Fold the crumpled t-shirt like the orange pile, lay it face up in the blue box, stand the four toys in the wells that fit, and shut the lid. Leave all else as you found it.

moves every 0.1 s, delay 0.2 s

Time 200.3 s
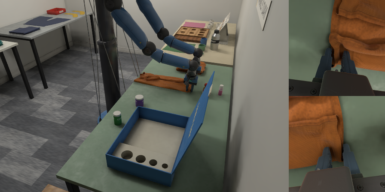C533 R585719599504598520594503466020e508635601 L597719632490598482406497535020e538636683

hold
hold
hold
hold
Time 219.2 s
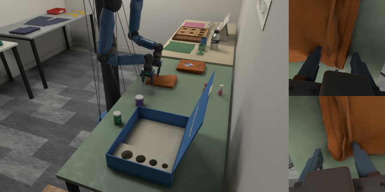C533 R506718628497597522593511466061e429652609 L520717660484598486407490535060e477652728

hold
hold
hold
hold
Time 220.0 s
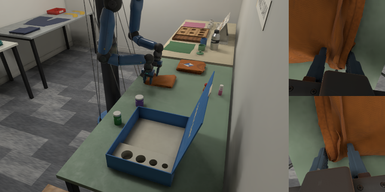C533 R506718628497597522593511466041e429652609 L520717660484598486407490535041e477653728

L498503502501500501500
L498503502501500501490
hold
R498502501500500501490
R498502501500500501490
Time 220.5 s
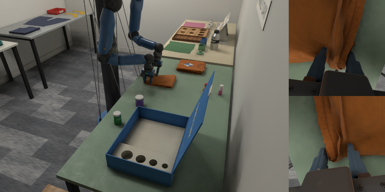C533 R506718628497597522593511466041e429652609 L520717660484598485407490535041e477652728

R499502500500500501490 L498503501501500501490
R499502500 L498503501501500501490
R498502500500500501490
R498502500500500501490 L499502501501500501497
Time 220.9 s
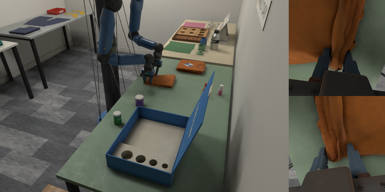C533 R506718628497598522593511466038e429652609 L520718660484598486407490534030e477652728

hold
hold
L499502501500500501500
R499502501500500501497
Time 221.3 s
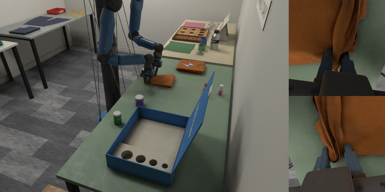C533 R506718628497598522593511466031e429652609 L520718660484598486407489534019e477653727

hold
hold
R499502500501500501490 L499503501501500501490
R499502500501500501490 L499503501501500501490
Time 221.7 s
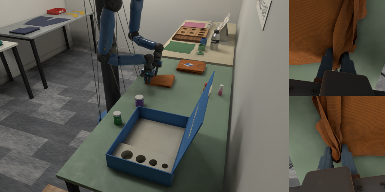C533 R506718628496598522593511466020e429652609 L520718660483598486407489534019e477653727

R500502500500500500494 L499502501500500501490
R500502500500500500494
R499502500500500500494 L499502501500500500494
L499502501501500500494
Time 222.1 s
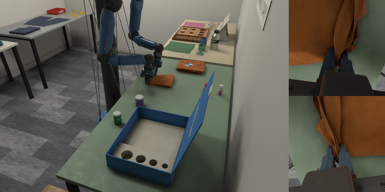C533 R506718628496597522593512466012e429652609 L520718660483598486407489534011e477653727

R499502500500500501494
hold
R500502500
hold
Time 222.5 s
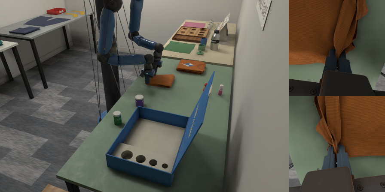C533 R506718628496597522593512466008e429652609 L520718660483598486407489534007e477653727

hold
hold
R501495499499500498500 L500495500499500499500
R503488499498500496500 L502488499498500497500
R504484499498500495500 L503484499498500495500
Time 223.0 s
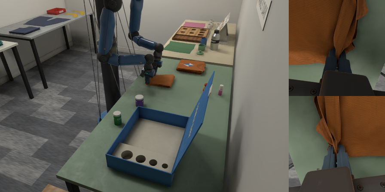C533 R506717628496597522593512466007e429652609 L520717660483598486407489534007e477653727

R503483499498500495500 L503483499498500495500
R503483498498500495500 L503483499498500495500
R503483498498500495500 L503483499499500495500
R503483499498500495500 L503483499499500495500
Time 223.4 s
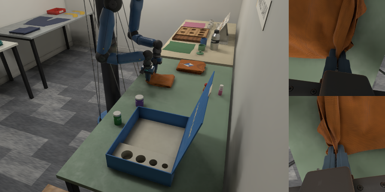C533 R507710627503598519594504466006e426651608 L521710659490598483406496535007e475652730

R503485499498500496500 L503485499498500496500
R502491499 L501491499
R501497500 L500497500
hold
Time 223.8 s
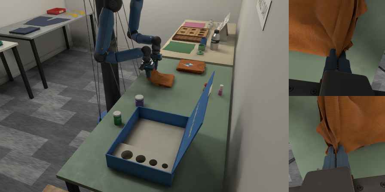C533 R509704627510598517594497466006e424650607 L522703659496598481406503535007e474651732

hold
hold
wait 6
L500500500500500499500
hold
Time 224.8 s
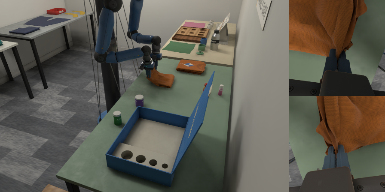C533 R509703627509598517594497466006e424651607 L522703659496598481406503535007e474651732

hold
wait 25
R505492498499500497500 L505492498499500498500
R510485496498500494500 L509485496498500495500
R512483495497500493500 L511483496497500493500
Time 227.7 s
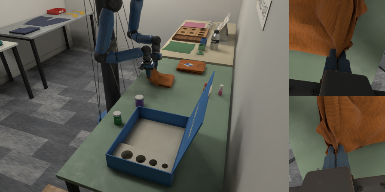C533 R509703627509598517594497466006e424651607 L522703659497598481406504535007e474651733

R512482495497500493500 L511483496497500493500
R512482495497500494500 L512482495498500494500
R513483495497500494500 L513482495498500494500
R514483495498500494500 L513483495497500493500
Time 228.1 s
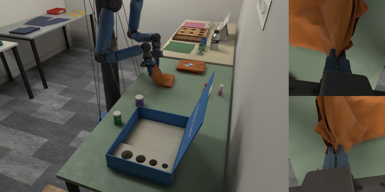C533 R514696625519597513593486466006e424651607 L527696657506597477407514534007e474651733

R513483495498500494490 L513483494497500493500
R513482495497500493500 L513482495498500494500
R514482495497500493500 L514482495498500494500
R515482494498500493500 L514483495497500494500
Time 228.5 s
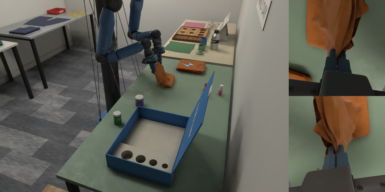C533 R519689623527596510592478467006e426651608 L532690655514595474409523534007e475651731

R515482494498500494500 L514482494497500493500
R515482494497500494500 L515482494498500493500
R516483494497500494500 L515482494498500494500
R516483494498500494500 L516483494498500495500
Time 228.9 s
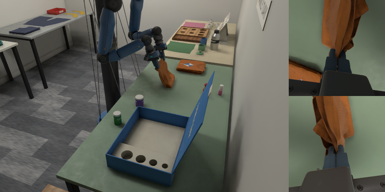C533 R526680620537593506589467468006e429652608 L539681653524592470412534532007e477652729

R517482493498500494500 L517482493498500495500
R518482493498500494500 L518482493498500494500
R518482493498500495500 L518482493498500494500
R518482493498500495500 L518482493497500494500
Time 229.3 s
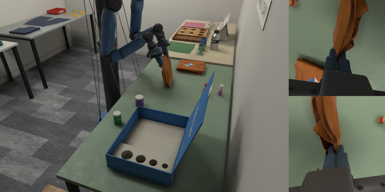C533 R534673617545589503585458469006e434653609 L546673650532589467415542531007e480654724

R517482493497500494500 L517482494497499494500
R515481494497500494500 L516481494498500494500
R514481495498501494500 L515481494498500495500
R513481495498501495500 L513481495498500495500
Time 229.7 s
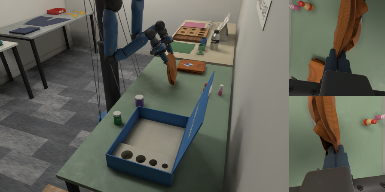C533 R542665614552585500581450471006e441654610 L554665647540584464419551529007e484654719

R513481495498500495500 L512481495498500495500
R513481495498500495500 L512481495498500495500
R512481495498500495500 L512481496498500495500
R511480496498500495500 L512480496498500495500
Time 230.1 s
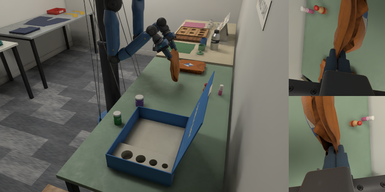C533 R548656612559581497577443472005e448655611 L560656644546580462423558528006e488655714

R510481496498500495500 L511480496498500495500
R510481496498500495500 L510480496498500495500
R510480496498500495500 L510480496498500496500
R510479496498500496500 L509480496499500496500
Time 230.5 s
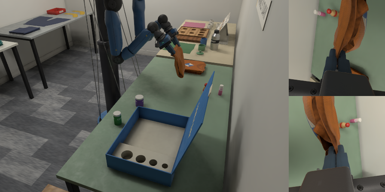C533 R553648610565576495573436474005e454655611 L565648642552575459428564526006e492655710

R509479496498500496500 L509480496499500495500
R508480497499500495500 L508480497498500495500
R507481497499500495500 L507481498498500496500
R504488498 L504488499499500497500
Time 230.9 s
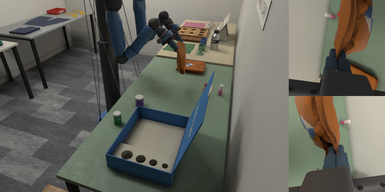C533 R557639608570571493568431476005e461655611 L570639640556571458432569525006e497655705

R501496500499500499500
hold
hold
R500499500
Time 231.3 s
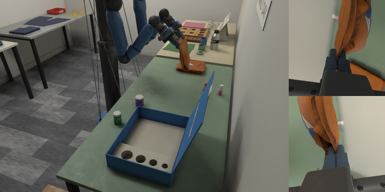C533 R559634607573568492565428476005e465654611 L572634640559568457435572524006e500654703

hold
hold
R500500500 L500499500
hold
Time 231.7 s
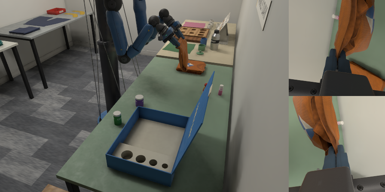C533 R559634607573568492565428477005e465654611 L572634640559568456435572524006e500654703

hold
hold
B500499500
B500495499
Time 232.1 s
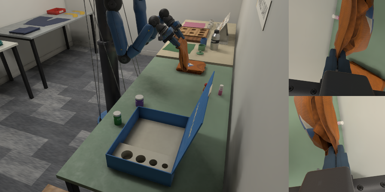C533 R559634607573568492565428477005e465654611 L572634640559568457435572524006e500654703

B500490499
B500484500
B500479500
B500474500
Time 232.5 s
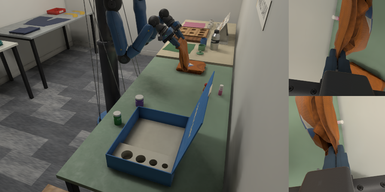C533 R559634606573568492565428477005e464654609 L571634639559568456435572524006e499654700

B499470500
B499465500
B500461500
B500458500
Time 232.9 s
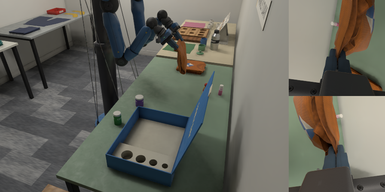C533 R555634597573568492565428477005e460654599 L568634629559568456435572524006e495654690

B499455500
B499451500
B500448500
B500446499
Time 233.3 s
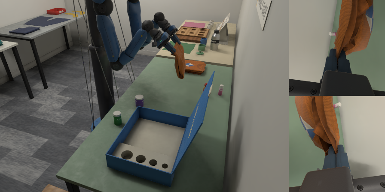C533 R548634580573568492565428477005e453654581 L561634613559568456435572524006e488654673

B499444499
B499442500
B499441500
B499440500
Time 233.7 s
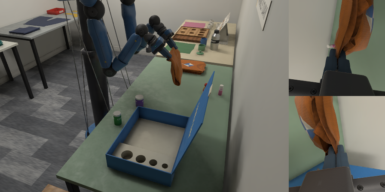C533 R538634555573568492565428477005e444654559 L551634587559568456435572524006e479654650

B499439500
B499439500
B499440499
B500442499
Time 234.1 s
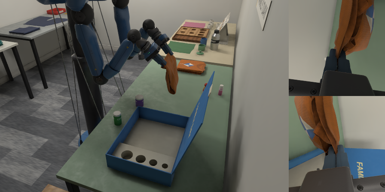C533 R528634530573568492565428477005e434654534 L541634562559568456435572524006e469654625

B500443500
B499444500
L500500501 B499446500
B499449500
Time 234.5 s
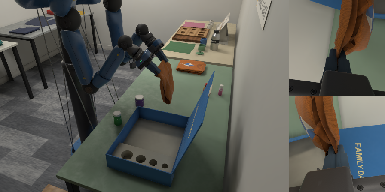C533 R518634505573568492565428476005e424654509 L531634537559568456435572524006e459654601

B499452500
B499455500
B500459500
B500463500
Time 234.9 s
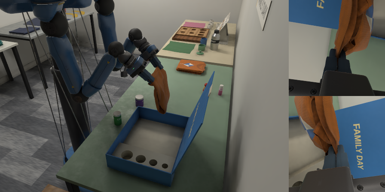C533 R509634483573568492565428476005e415654488 L522634516559568456435572524006e450654579

B500467500
B500471499
B500476499
B499481500
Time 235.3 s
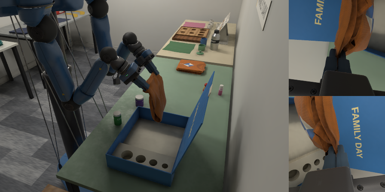C533 R503634468573568492565428476005e409654472 L516634500559568456435572524006e444654564

B499486500
B500491500
hold
hold
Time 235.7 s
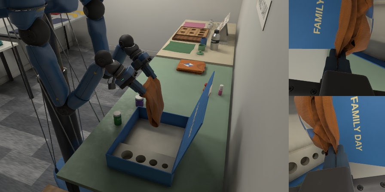C533 R500634459573568492565428476005e405654464 L512634492559568456435572524006e441654555

hold
hold
hold
hold
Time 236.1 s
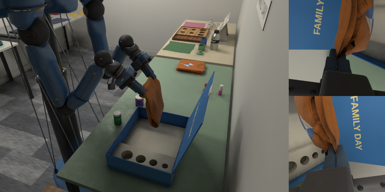C533 R500634459573568492565428476005e405654463 L512634491559568456435572524006e441654554

hold
hold
hold
hold
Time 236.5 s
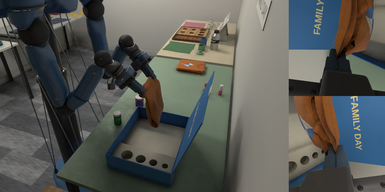C533 R499634458573568492565428476005e405654463 L512634491559568456435572524006e441654554

hold
hold
hold
R494505503500500501500 L495505503500500501500
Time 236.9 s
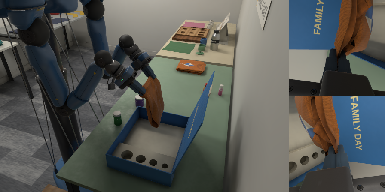C533 R500634459573568492565428476005e405654463 L512634491559568456435572524006e441654554

R489510507501500502500 L490510506501500502500
R488512508501500502500 L487512508501500502500
R488513507501500502500 L487512508501500503500
R488514506501500503500 L488513506501500503500
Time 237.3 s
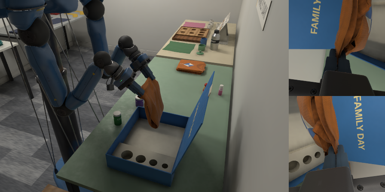C533 R498635459572569492566429476005e402655463 L511636492558569456434571524006e438655556

R488515506502500503500 L489515505501500503500
R489516506502500503500 L489516505501500503500
R489516506501500503500 L489516506501500503500
R488517505502500505500 L489517506502500505500
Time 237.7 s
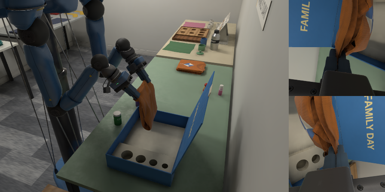C533 R492642463568573494569432474005e394655463 L505642495555572458431567526006e433655562

R488518505503500507500 L488518505503500507500
R489520505503500507500 L489519505503500507500
R489521505503500508500 L489520505503500508500
R489521505503500508500 L489521505503500508500
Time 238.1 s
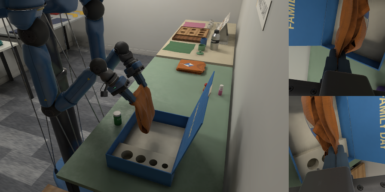C533 R487650465563578496574439472005e388655462 L500650498549577460426561527006e429655567

R489522504503500508500 L489522505503500508500
R489523504503500508500 L489523505504500508500
R490522504503500508500 L490522504503500507500
R494513503 L494513502502500504500
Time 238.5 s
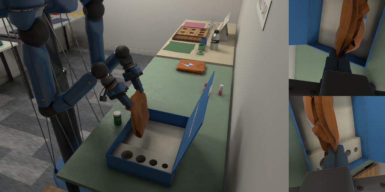C533 R482660467553585500581449470005e385655462 L495660500539584464419551530006e426655569

L498504501501500502500
hold
hold
hold
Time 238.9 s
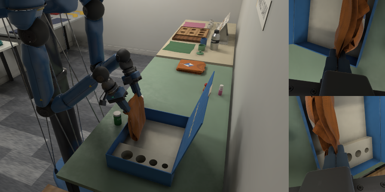C533 R479666469547588502584456468005e383655462 L492666501533588467416544532006e425655571

hold
hold
L500499500
hold
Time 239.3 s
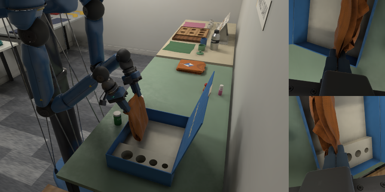C533 R479666469547588502584456468005e383655462 L492666501533588467416544532006e425655570

hold
hold
hold
hold
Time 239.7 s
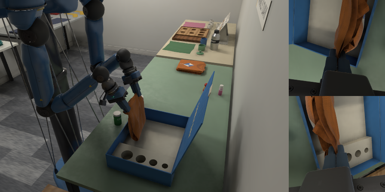C533 R479666469547588502584456468005e383655462 L492666501533588467416544532006e425655570

hold
hold
hold
hold
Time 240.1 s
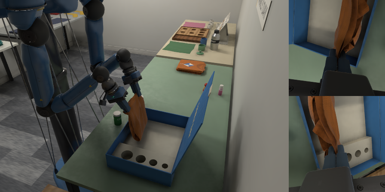C533 R479666469547588502584456468005e383655462 L492666501533588467416544532006e425655570

hold
hold
hold
hold
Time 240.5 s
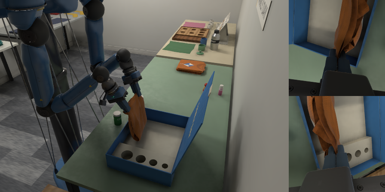C533 R479666469547588502584456468005e383655462 L492666501533588467416544532006e425655570

hold
hold
hold
hold
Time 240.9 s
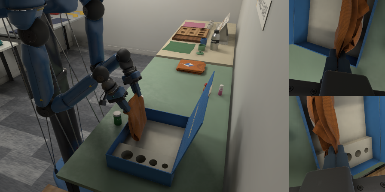C533 R479666469547588502584456468005e383655462 L492666501533588467416544532006e425655570

hold
hold
hold
hold
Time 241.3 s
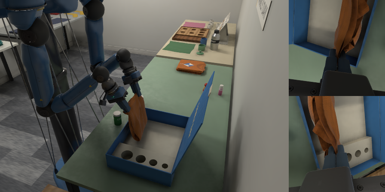C533 R479666469547588502584456468005e383655462 L492666501533588467416544532006e425655570

hold
hold
hold
hold
